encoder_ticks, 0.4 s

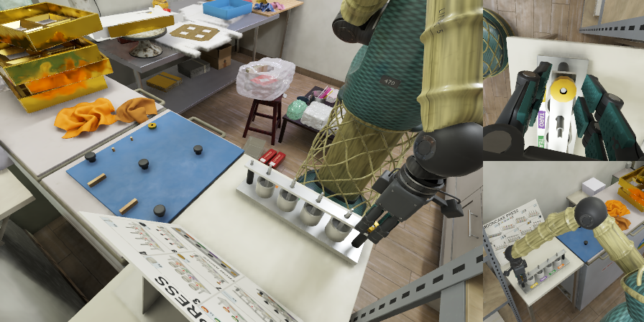R joints 137 -14 31 95 -17 -43 141, 688 161 122, 0 -1 -100, 99 -12 0, 40. Torso joints 698. Camera 1092 81 567, -56 -42 -72, -65 76 7
3608,1886,2398,3132,1856,1561,3655,40,698

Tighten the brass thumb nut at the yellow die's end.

3548,1967,2487,3132,1663,1515,3243,40,698
